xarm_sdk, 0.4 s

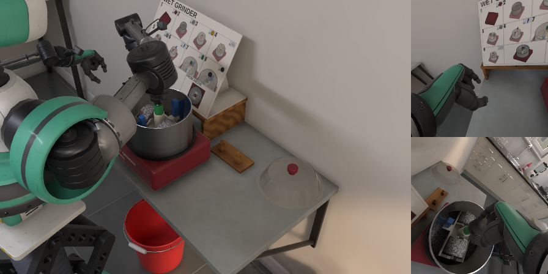R 483 7 269, 0 0 -100, -27 -96 0, 27, tips 17 17 124, 15 73 125, 6 45 63, -10 43 56, -22 42 51. L 527 321 195, 31 -29 -91, -92 -33 -20, 24, tips 15 -20 124, 15 -74 125, 6 -43 74, -10 -41 66, -21 -39 60. Base. Camera -284 -747 1050, 60 45 -67, 60 -80 0
right.set_servo_cartesian([482.8, 7.4, 269.1, 179.8, 0.2, -15.9])
right.set_gripper_position(240)
right.move_thumb(16.9, 16.7, 124.4)
right.move_index(15.4, 72.8, 125.3)
right.move_middle(6.3, 44.8, 62.9)
right.move_ring(-10.0, 42.8, 55.8)
right.move_little(-21.8, 41.6, 50.7)
left.set_servo_cartesian([527.1, 320.8, 195.3, -167.4, -21.7, -74.9])
left.set_gripper_position(213)
left.move_thumb(15.1, -19.7, 124.0)
left.move_index(14.9, -74.2, 125.1)
left.move_middle(6.4, -43.2, 74.1)
left.move_ring(-10.0, -40.5, 65.8)
left.move_little(-21.5, -38.8, 59.7)
base.move(0.0, 0.0, 0.0)

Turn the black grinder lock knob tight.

right.set_servo_cartesian([482.7, 6.3, 268.5, 179.8, 0.3, 32.2])
right.set_gripper_position(299)
right.move_thumb(15.9, 11.5, 124.4)
right.move_index(14.4, 79.1, 125.3)
right.move_middle(6.3, 43.8, 65.9)
right.move_ring(-10.0, 41.8, 57.8)
right.move_little(-21.8, 40.6, 51.7)
left.set_servo_cartesian([526.7, 320.2, 195.8, -167.3, -21.7, -74.9])
left.set_gripper_position(214)
left.move_thumb(15.2, -19.5, 124.0)
left.move_index(14.8, -73.6, 125.1)
left.move_middle(6.4, -43.3, 74.2)
left.move_little(-21.2, -38.8, 59.8)
base.move(0.1, 0.2, 0.0)
